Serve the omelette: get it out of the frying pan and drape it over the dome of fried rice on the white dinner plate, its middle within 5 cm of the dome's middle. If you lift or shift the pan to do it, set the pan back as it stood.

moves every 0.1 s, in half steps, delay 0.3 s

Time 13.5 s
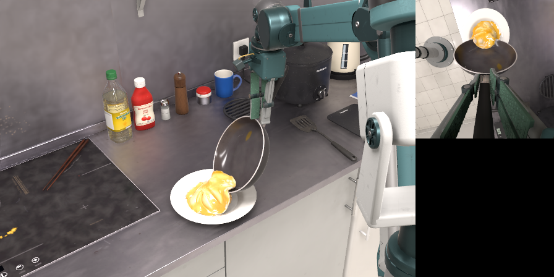C534 R534702584496600499466500594027e572574438

R557488519
R563480521499500506500
R568472524497502514500
R568464526492502525500
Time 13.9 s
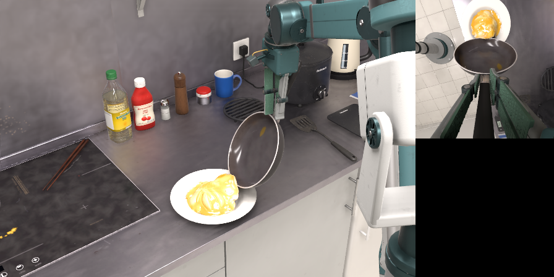C534 R545700589499600499467501594027e575575440

R545466520489500528500
R499486512489500528500
R451506499492500525500
R420522492494500519500
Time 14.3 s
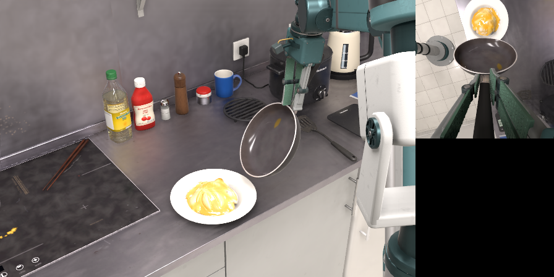C534 R559694594484598494467501594027e581577445

R403528486494500517500
R396530486494500517500
R399530485494500519500
R398532487494498519500
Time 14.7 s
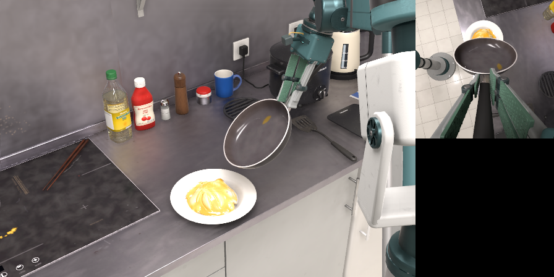C534 R548697594466593488467500594027e580579450

R400530487492498517500
R399530485492500517500
R399530485494500519500
R401532485494500519500
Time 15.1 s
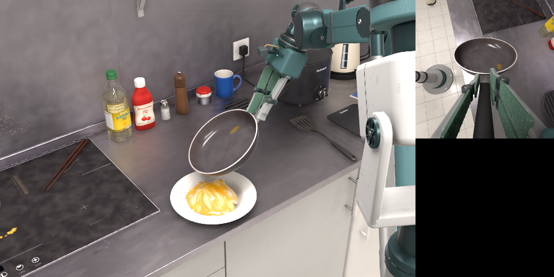C534 R528704591456589485467500594027e577581454

R400532487494498519500
R398532487494498519500
R399530485494500519500
R399530485494500519500
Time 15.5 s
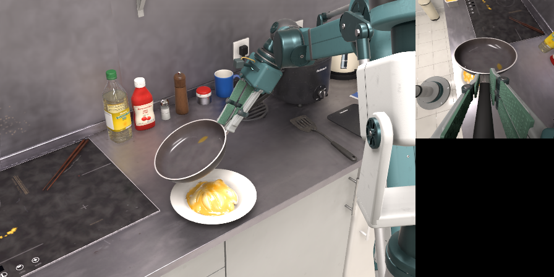C534 R503713587445581480467501594027e570586461

R399530485494498519500
R400532487494500519500
R400532487494500519500
R401532485494500517500
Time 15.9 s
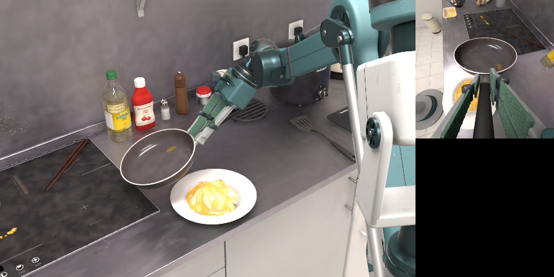C534 R480720584435573477467500594027e563591467

R399532485494498517500
R399532485494498519500
R400534487494500519500
R403536486494500519500
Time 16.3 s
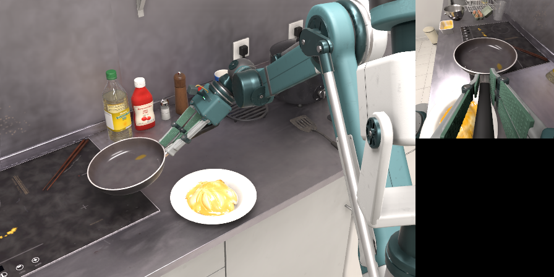C534 R458728581427564474467500594027e554598474

R413544486494500517500
R428558490494498515500
R450570493495498511500
R476576497496500507500
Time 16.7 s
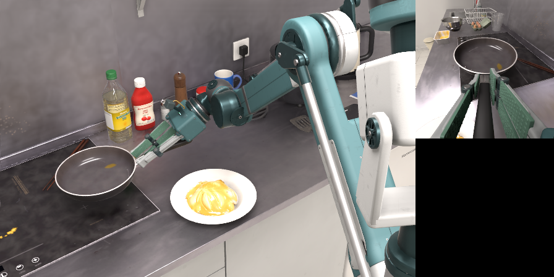C534 R438735578421554472467500594027e546605480

R494570499
R502552500500500498500
R502530498501498496500
R500510498
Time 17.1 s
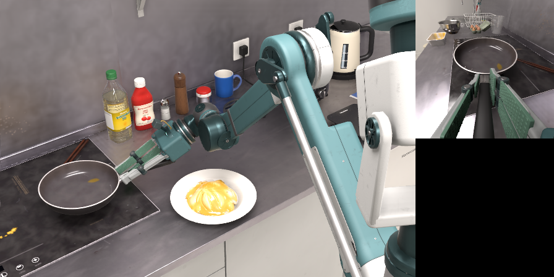C534 R427753576417548470467501594027e538619490

hold
R502496500499500506500
R502496500499500504500
hold
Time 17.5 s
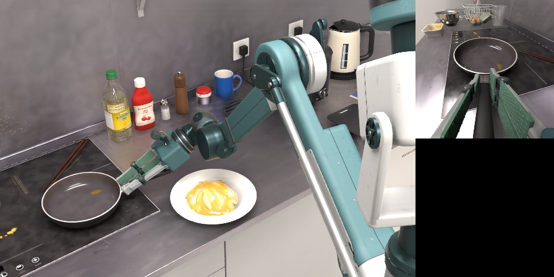C534 R427759576420552470466501594027e537620491

R500500498500500500540
R500500498500500500540
R500498500500500502540
R500498502500500502540
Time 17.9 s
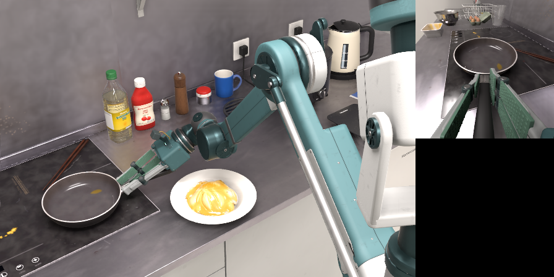C534 R427759576420552471466501594027e537619491

R500500500500500502530
hold
R504494501
R510480502
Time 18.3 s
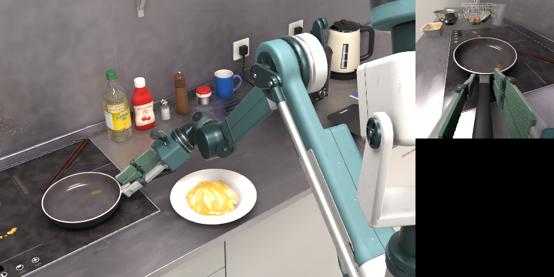C534 R427759576420553471466501594060e537619490

R519460506500500500503
R526438510
R528420511500500500524
R523406507
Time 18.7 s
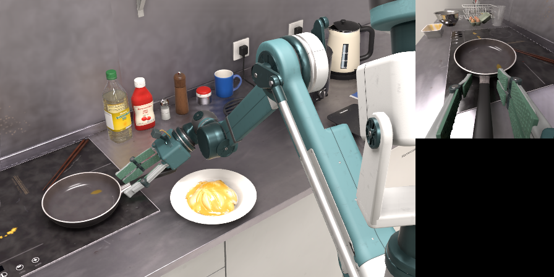C534 R428756577420552471466501594072e539617489

R516400504500500502535
R514402503
R511412505500500502521
R507434504
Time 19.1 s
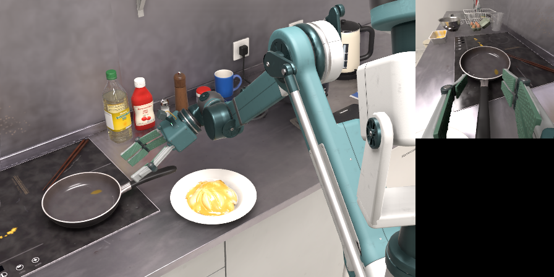C534 R434737579420553471466501594101e545606481

R504460501
R500482500
hold
hold
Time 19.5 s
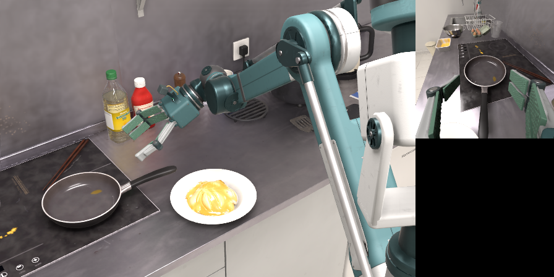C534 R436720580421554471466501594130e548600475

hold
hold
hold
hold
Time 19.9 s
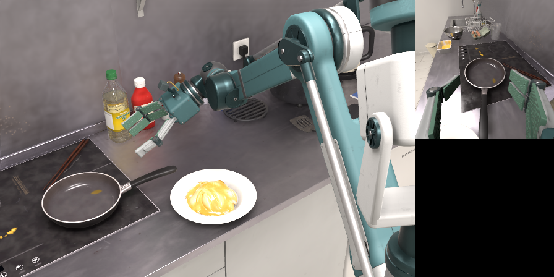C534 R436719580420553471466501594130e548600475

hold
hold
hold
hold
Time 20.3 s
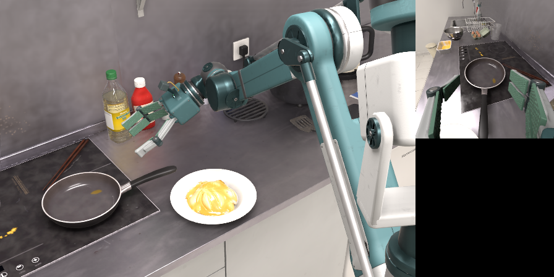C534 R436719580420552471466501594130e548600475

hold
hold
hold
hold
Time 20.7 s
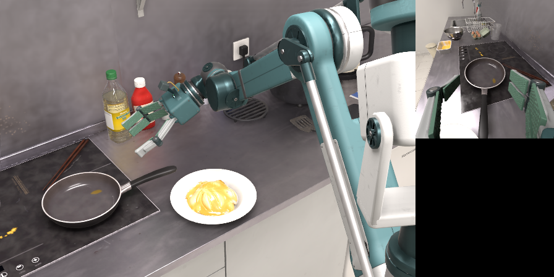C534 R436719580420552471466501594130e548600475

done
